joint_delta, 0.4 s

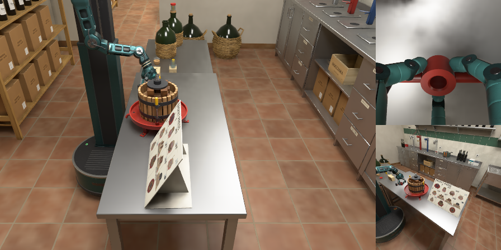R joints -102 0 80 -33 -54 -123, 60 338 70, 0 0 -100, -53 -85 0, 35, tips 0 -25 151, 22 12 151, -24 14 152. Torso joints 829. Base. Camera 1760 592 982, -82 -1 -57, -2 100 2

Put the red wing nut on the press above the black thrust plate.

R504495563507446483485t500521489i472484483m530482481 B500500500
